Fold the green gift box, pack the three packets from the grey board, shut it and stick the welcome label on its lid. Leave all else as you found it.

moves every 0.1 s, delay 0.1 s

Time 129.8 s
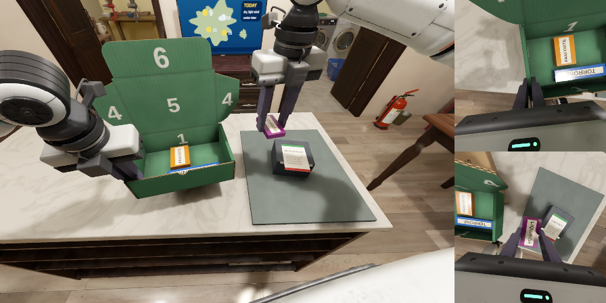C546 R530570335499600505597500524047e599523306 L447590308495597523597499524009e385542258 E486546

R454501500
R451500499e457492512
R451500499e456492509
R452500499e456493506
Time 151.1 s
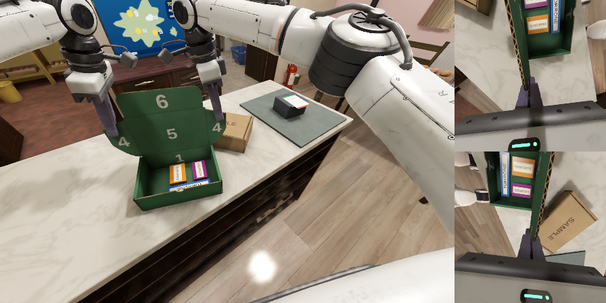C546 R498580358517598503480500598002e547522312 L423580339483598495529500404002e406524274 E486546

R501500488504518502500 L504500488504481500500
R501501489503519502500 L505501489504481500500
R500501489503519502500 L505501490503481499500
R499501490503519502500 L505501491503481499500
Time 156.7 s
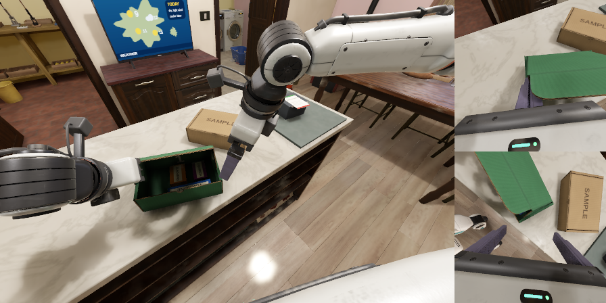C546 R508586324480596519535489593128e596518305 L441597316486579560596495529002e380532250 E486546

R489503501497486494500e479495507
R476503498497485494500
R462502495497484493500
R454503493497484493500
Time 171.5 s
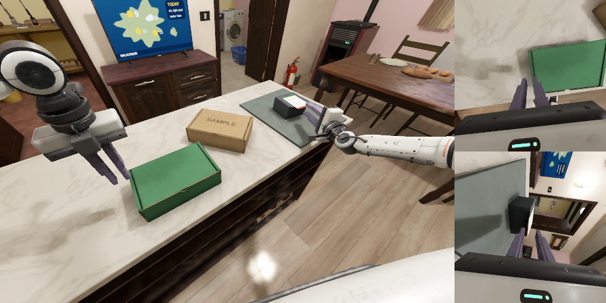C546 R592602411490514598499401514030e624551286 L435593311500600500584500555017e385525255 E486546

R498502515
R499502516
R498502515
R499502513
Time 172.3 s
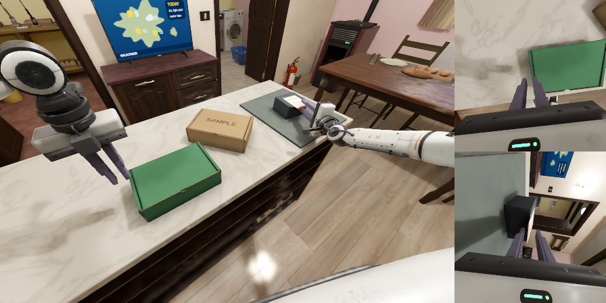C546 R591603421490514598499401514030e618555293 L435593311500600500584500555017e385525255 E486546

R500500500500500500471
hold
hold
hold
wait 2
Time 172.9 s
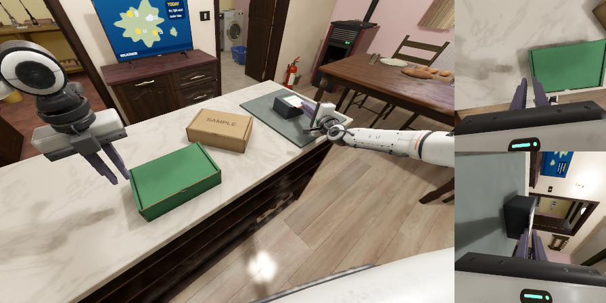C546 R591603421490514598499401514002e618555293 L435593311500600500584500555017e385525255 E486546

R499498500
R499492500
R499483500
R500475499e507485496
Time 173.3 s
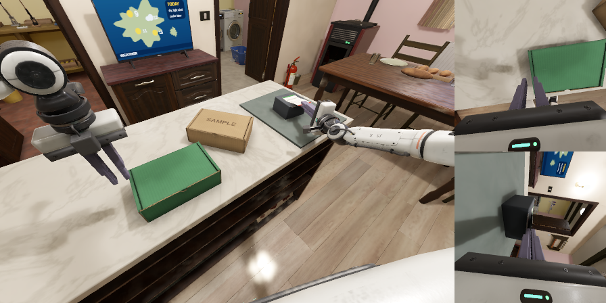C546 R591601421490514599498401514000e618554292 L435593311500600500584500555017e385525254 E486546

R501469499
R500467500
R500469500
R500474500
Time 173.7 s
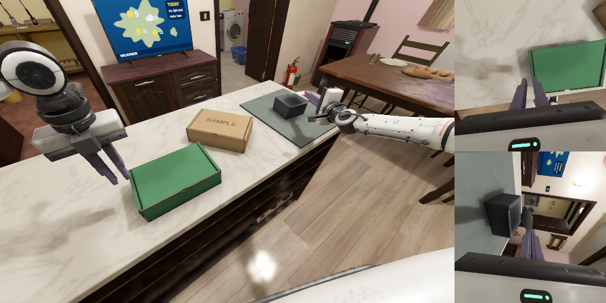C546 R591588421490514598499401514000e621548290 L435593311500600500584500555017e385525255 E486546

R500481500
R500490500
hold
hold
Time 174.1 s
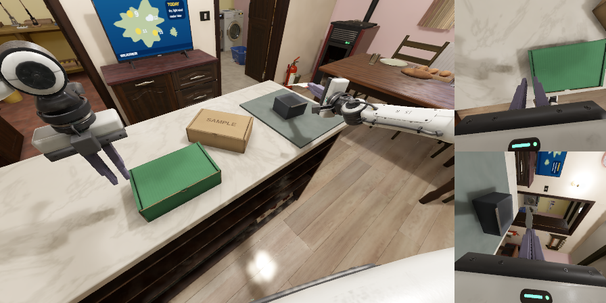C546 R591581421490514598499401514000e623544289 L435593311500600500584500555017e385525255 E486546

R488499493500496499500
R474498484500490498500
R462496476500486498500
R455496471500483497500
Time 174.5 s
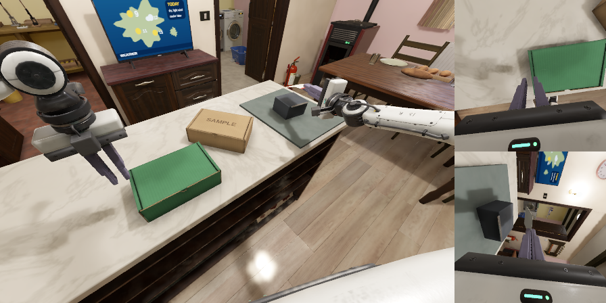C546 R584580416481515597496401514000e625544287 L435593311500600500584500555017e385525255 E486546

R451496469500482497500e509498488
R451496469500481497500
R451495469500481497500
R454496469500482497500
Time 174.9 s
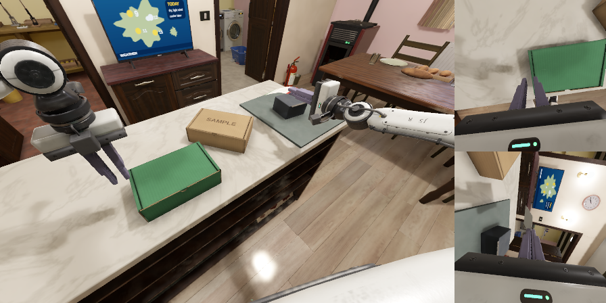C546 R563578403456516588488401512000e628544282 L435593311500600500584500555017e385525255 E486546

R465496476500486498500
R476498484499491499500
R480498487500493499500e499510499
R481498488500493499500e500518496
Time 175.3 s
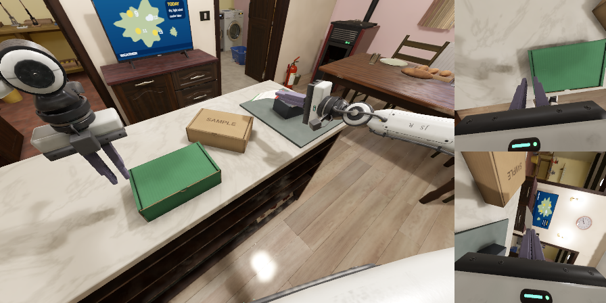C546 R549577393442518579483402510000e629547279 L435593311500600500584500555017e385525255 E486546

R482499488500493499500e499519497
R477497484500491499500e498515499
R465495475500486498500e497515500
R456496469500483497500e494513505
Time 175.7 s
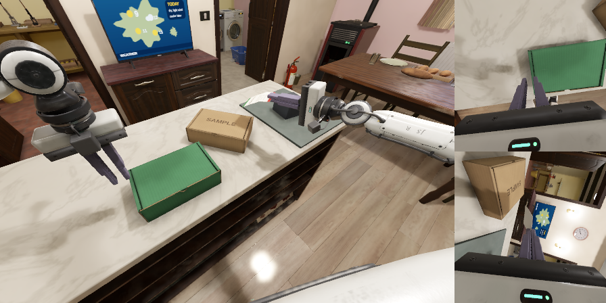C546 R540576387432520571479402508000e629554278 L435593311500600500584500555017e385525255 E486546

R452498467500482497500e492512508
R453499467500481497500
R453502465500481497500
R454503465500482497500
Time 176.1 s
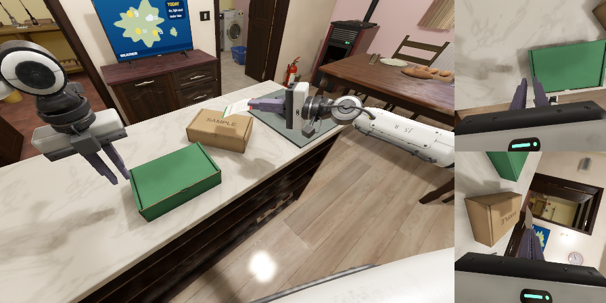C546 R520576372417524550473404501000e626560281 L435593311500600500584500555017e385525255 E486546

R454503466500482497500
R455503466499481497500
R456503466499481497500
R456503466500482497500
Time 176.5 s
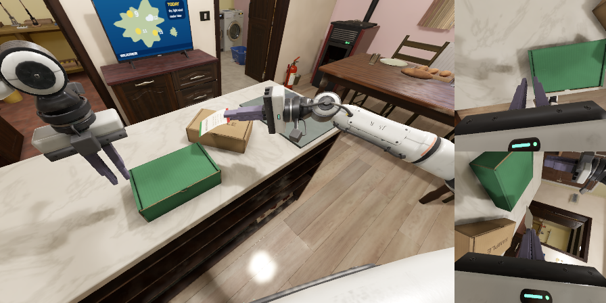C546 R500577357407528525470405494000e619564288 L435593311500600500584500555017e385525255 E486546

R456504465500482496500
R457504466499482496500
R458504466499482497500
R462505469500484498500
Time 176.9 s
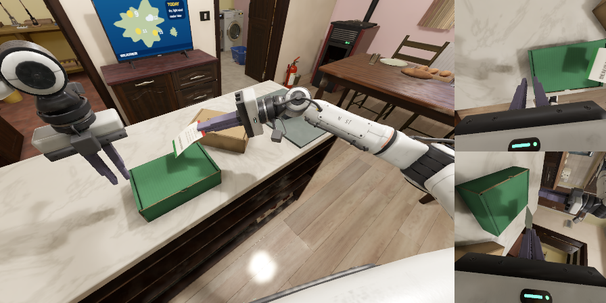C546 R480579342406533499468406486000e606568298 L435593311500600500584500555017e385525255 E486546

R470508475500486498500
R480510483500491498500
R489511491500496499500
R495514496
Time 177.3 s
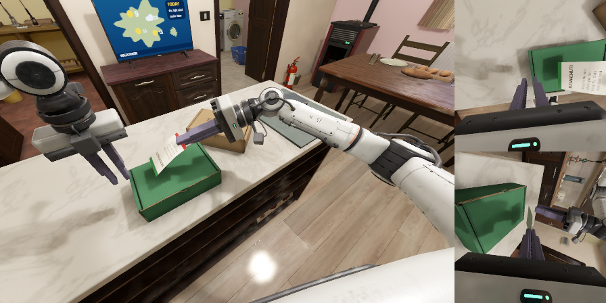C546 R469583332408535482468407480000e594570304 L435593311500600500584500555017e385525255 E486546

R498520499
R499521500 L504501503
R501517501 L512503508
R502514502 L522505514500501500500
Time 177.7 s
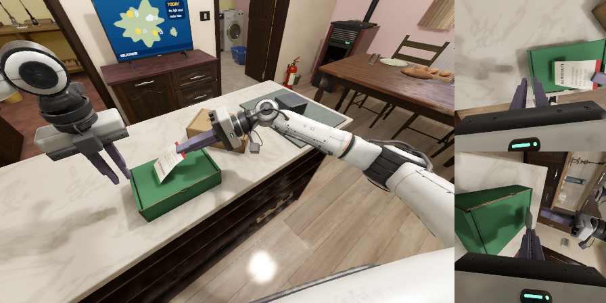C546 R468590332408535482468407480000e592574303 L436594312500600500584500555017e386525255 E486546

R504515503 L529507519e523498525
R505518503 L532509521
R506519504 L531511520
R505517503 L526513517
